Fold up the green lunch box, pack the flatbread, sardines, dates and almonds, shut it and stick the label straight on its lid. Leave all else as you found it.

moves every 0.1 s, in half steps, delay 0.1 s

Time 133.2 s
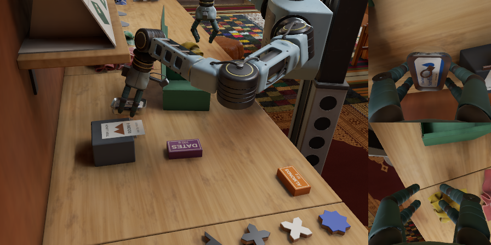C533 R523612595500600500400501508037t519474631i519527631m481526631r481473631e562571660 L463628481467595501494499400061t519538631i519460631m481461631r481538631e537584428

L581436433500558500500
L599448437500552500500
L616466450500542500500
L626482465500534498500
L631494485500534498500
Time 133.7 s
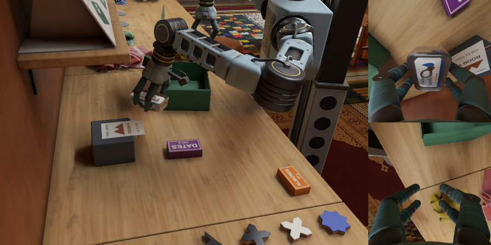C533 R523612595500600500400500508037t519474631i519527631m481526631r481473631e562571660 L481616468470594514455499410061t519538631i519461631m481461631r481538631e559578416

L625498509500536496500
L599502550498546496500
L564502587498554496500
L530504616498558496500
L511504630498560496500
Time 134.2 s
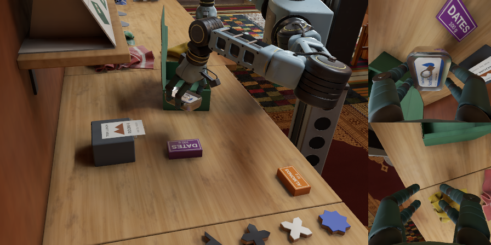C533 R524612595500600500400500508037t519474631i519527631m481526631r481473631e562571660 L504615473476595521431499428061t519538631i519461631m481461631r481538631e575573412

L501504634500558496500e365530538
L499504635500558498500
L497504635502558500500
L497504635504558500500
L497502635506558501500
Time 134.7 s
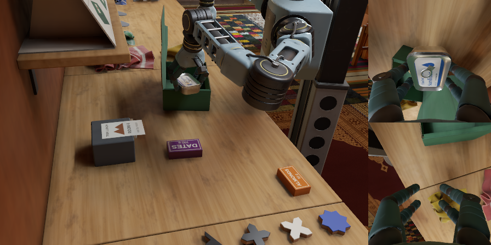C533 R523612595500600500400500508037t519474631i519527631m481526631r481473631e562571660 L505616501489596527407500464061t519538631i519461631m481461631r481538631e547580421

L499502627508554501500
L502502590506538501500
L502502546504520502500
hold
hold
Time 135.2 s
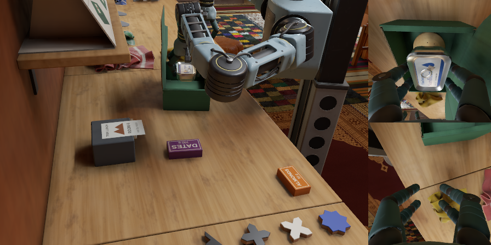C533 R523612596500600500400500508037t519474631i519527631m481526631r481473631e562571660 L505617524500595532400501497061t519538631i519461631m481461631r481538631e529584436

hold
hold
L502528500
L502558500
L502582500
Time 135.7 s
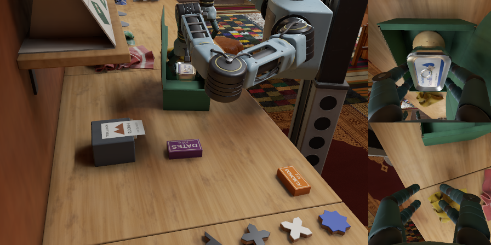C533 R523612596500600500400500508037t519474631i519527631m481526631r481473631e562571660 L505618524499595532400500497061t519538631i519461631m481461631r481538631e529584436

L502584500
L504572498
L504552498
L504530498
hold
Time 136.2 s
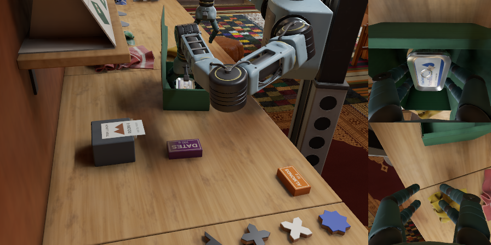C533 R523612595500600500400500508037t519474631i519527631m481526631r481473631e562571660 L505634525500595533400500497061t519538631i519461631m481461631r481538631e532590435

L502504500
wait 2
Lt500496500i500508500m500507500r500493500
Lt500501500i500501500m500501500r500501500
Lt500502500i500498500m500498500r500502500
Lt500504500i500496500m500496500r500504500
Lt500506500i500494500m500494500r500506500
Lr500505500
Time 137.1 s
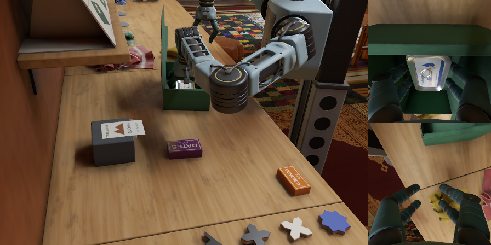C533 R523612595500600500400500508037t519474631i519527631m481526631r481473631e562571660 L505635524499595532400500497066t519540631i519458631m481458631r481540631e532591435

Lt500503500i500498500m500498500r500503500
hold
Li500501500m500501500
hold
L502482500
L502448500e492474501
L501418494
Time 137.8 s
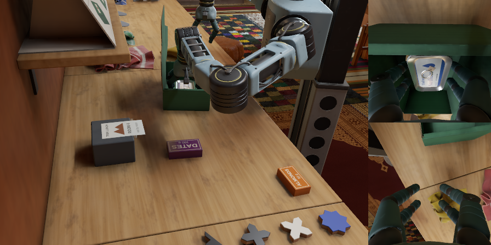C533 R523612595500600500400500508037t519474631i519527631m481526631r481473631e562571660 L505634524499595533400500497074t519545631i519455631m481455631r481544631e532591435

L503402484498500500500
L507416459494498501500
L512448425490496499500
L515478394488496497500
L518494378486496497500
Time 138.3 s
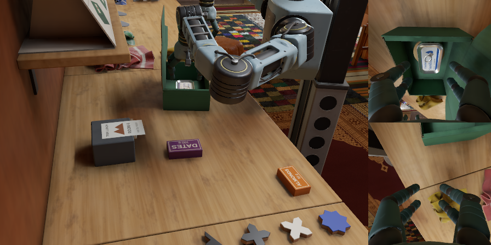C533 R523612596500600500400500508037t519474631i519527631m481526631r481473631e562571660 L506617518498595530400500496074t519545631i519455631m481455631r481544631e533583432

L519498374484494497500
L519500374484494497500
L519500372484494497500
L517502372482494498500
L519502372482494498500
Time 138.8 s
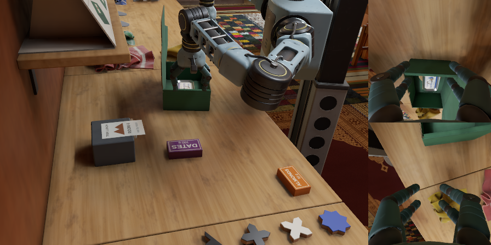C533 R523612595500600500400500508037t519474631i519527631m481526631r481473631e562571660 L509616492499598520400500492074t519545631i519455631m481455631r481544631e551579419

L519500372482494498500
L519500372482494498500
L517502372482494498500
L511508375484494497500
L500520380484494499500
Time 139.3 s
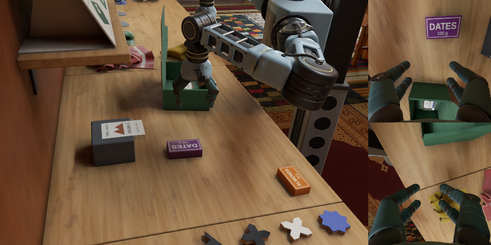C533 R524612595500600500400500508037t519474631i519527631m481526631r481473631e562571660 L512616464499600508401500487074t519545631i519455631m481455631r481544631e572574413

L480542401486494499500
L454568436490494499500
L449570466
L465550487
hold
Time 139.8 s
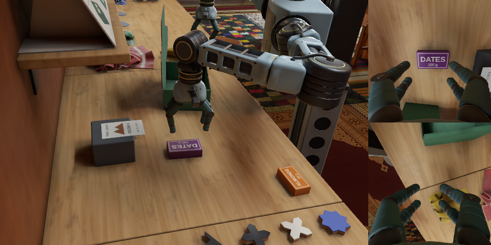C533 R524612595500600500400500508037t519474631i519527631m481526631r481473631e562571660 L507625446501600501401501483074t519545631i519455631m481455631r481544631e575573412

hold
hold
hold
hold
hold
Lt500512500i500488500m500488500r500512500
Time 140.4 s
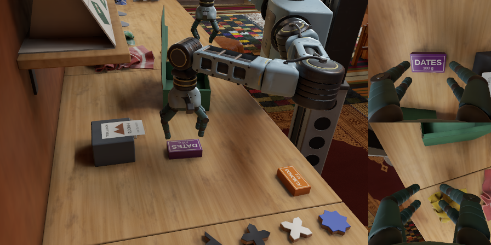C533 R523612595500600500400500508037t519474631i519527631m481526631r481473631e562571660 L505628445500600500401500483074t519545631i519455631m481455631r481544631e574574412

Lt500521500i500479500m500479500r500521500
Lr500520500
hold
hold
hold
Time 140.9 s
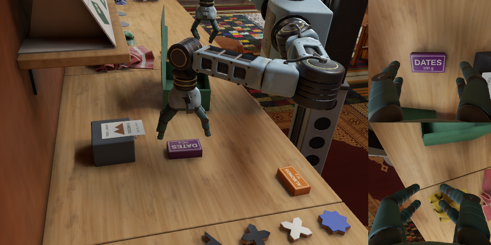C533 R524612595500600500400500508037t519474631i519527631m481526631r481473631e562571660 L505628445500600500401500483112t519566631i519434631m481435631r481566631e574574412

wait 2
L502514500
L502536500
L504554500
L504560500
L504556500
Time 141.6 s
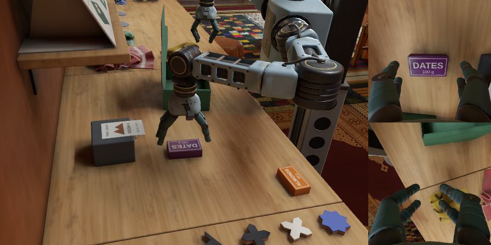C533 R523612595500600500400500508037t519474631i519527631m481526631r481473631e562571660 L505634445500600500401500483112t519566631i519434631m481434631r481566631e574574412

L504552500
L502542500
hold
hold
hold
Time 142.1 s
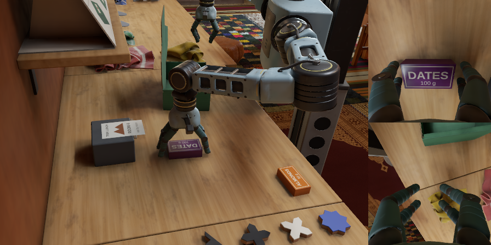C533 R523612595500600500400500508037t519474631i519527631m481526631r481473631e562571660 L505642445500600500401500483112t519566631i519434631m481434631r481566631e573575412

hold
Lt500494500i500505500m500505500r500495500
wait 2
Lt500495500i500504500m500504500r500496500
Lt500495500i500504500m500504500r500496500
Lt500495500i500504500r500496500
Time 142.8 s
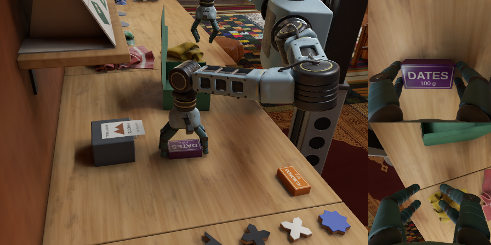C533 R523612595500600500400500508037t519474631i519527631m481526631r481473631e562571660 L505642445500600500401500483102t519558631i519440631m481440632r481560632e573575412

Lt500495500i500504500m500504500r500496500
Lt500495500i500504500r500496500
Lt500495500i500504500m500503500
Lt499500500i500499500m500499500r500497500
Lt500501500r500497499
Lr500497499
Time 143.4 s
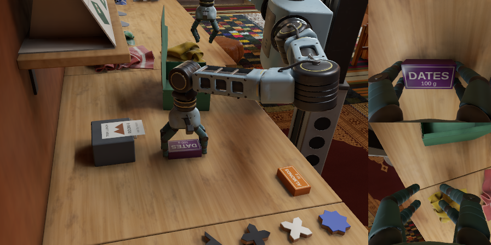C533 R523612595500600500400500508037t519474631i519527631m481526631r481473631e562571660 L505643445500600500401500483094t519553631i519443631m481443631r481554632e573575412

Lr500496500
Lt500497501i500504501m500503501r500498501
Lt500494500i500508501m500508501r500493501
Lt500494500
Li500507501
Lt500496501
hold
Lm500505501
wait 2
L502474502
L502446502
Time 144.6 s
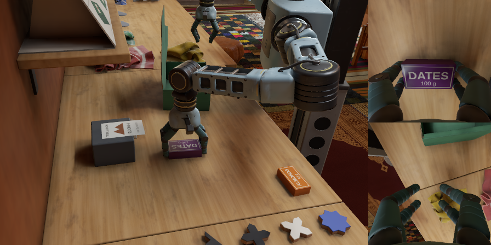C533 R523612595500600500400500508037t519474631i519527631m481526631r481473631e562571660 L505642445500600500401500483091t519551631i519444631m481444631r481551631e573575412

L510414501
L520396502
L539394515500502500500
L551404534500504500500e528494496
L544434569
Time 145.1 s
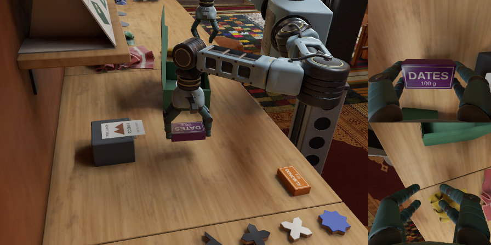C533 R523612595500600500400500508037t519474631i519527631m481526631r481473631e562571660 L508625446500600500401500483091t519551631i519444631m481444631r481551631e577572412

L526462598500504498500
L508486622500506498500
L499498631
L493502633502506500500
L493504633
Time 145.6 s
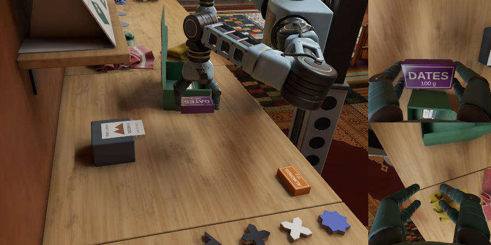C533 R523612595500600500400500508037t519474631i519527631m481526631r481473631e562571660 L513616466500600499401499486091t519551631i519444631m481444631r481551631e567575413

L493504633502506500500e374524555
L493504635e374516573
L493504635502506500500
L493504635502506500500
L493504635e400492597
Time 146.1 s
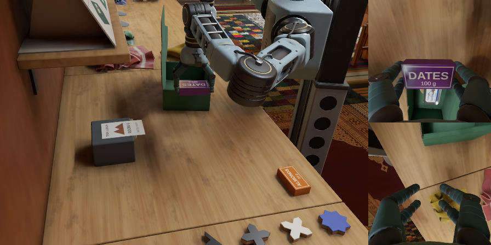C533 R523612595500600500400500508037t519474631i519527631m481526631r481473631e562570660 L511616494500600499401500490091t519551631i519444631m481444631r481551631e540580426

L493504633502504500500e410488604
L493502633502504500500e421486611
L493504633502506500500e432478616
L493504633502506502500e444472619
L493504633e456474618
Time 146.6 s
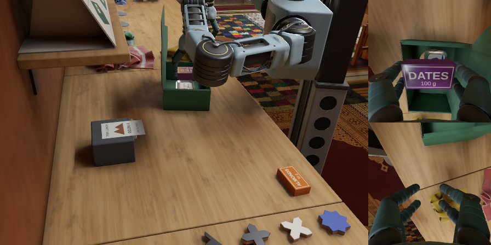C533 R523612595500600500400500508037t519474631i519527631m481526631r481473631e562571660 L509617523501600499400501493091t519551631i519444631m481444631r481551631e520578449

L493504633502504502500
L495504625502504502500
L497502589502504502500
L500502546
hold
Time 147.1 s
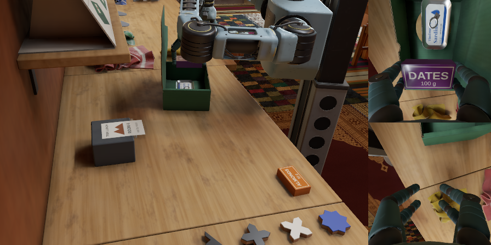C533 R523612596500600500400500508037t519474631i519527631m481526631r481473631e562571660 L507617549500600499400500497091t519551631i519444631m481444631r481551631e513574474

hold
hold
hold
L490526501
L480550500
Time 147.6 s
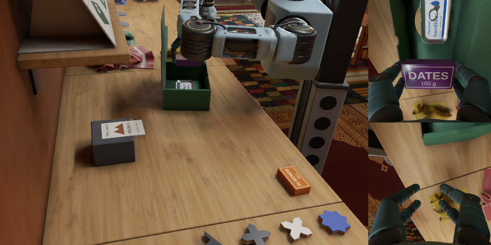C533 R523612596500600500400500508037t519474631i519527631m481526631r481473631e562571660 L507618551500600500400500497091t519551631i519444631m481444631r481551631e513574476

L482572500
L490580499
L500584498
L502580498
L502566498
